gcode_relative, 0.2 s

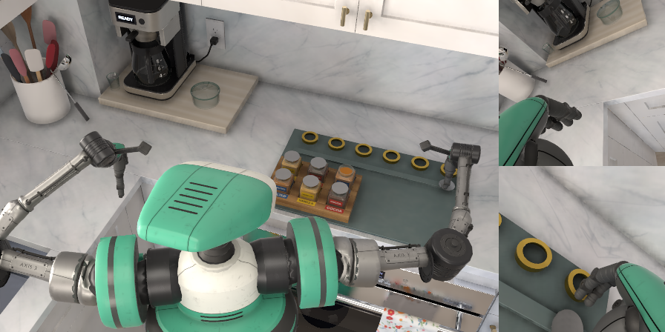R 439 -704 52, 0 1 -100, 87 -49 0, 53, tips 15 13 124, 24 81 125, 7 81 125, -10 40 66, -21 39 60. L 392 228 222, 0 0 -100, -100 0 0, 96, tips 15 12 123, 21 -106 124, 4 -106 125, -13 -107 122, -28 -104 102. Base. Camera -659 -8 1258, 71 -7 -70, -11 -99 -2

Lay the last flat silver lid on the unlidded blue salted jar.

T1 G91 G1 X-1.5 Y-0.7 Z-13.9 A0.0 B0.0 C0.0 S52.9
